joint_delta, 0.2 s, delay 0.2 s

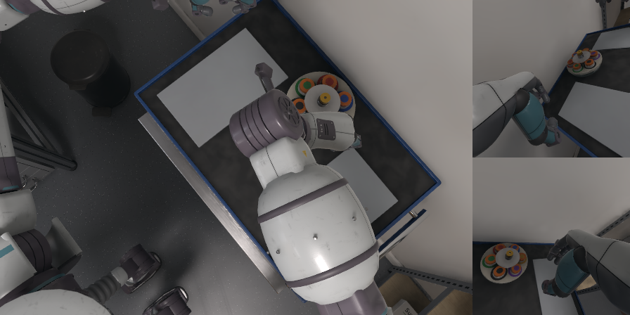R joints 158 22 -99 99 87 -104 109, 719 5 235, 1 -1 -100, 79 -62 1, 50, tips 21 23 153, 34 93 155, 9 93 154. L joints 145 66 -95 94 104 -67 -7, 773 376 155, 0 0 -100, -82 58 0, 25, tips 24 -27 133, 25 -90 135, 9 -54 93. Torso joints 337. Base. Camera 486 -25 1042, 10 13 -99, 77 -63 0

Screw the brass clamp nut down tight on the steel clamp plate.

R498501501501501501503499t500500500m500500500 L500500500500500500500499t500501500i501500500m500500500
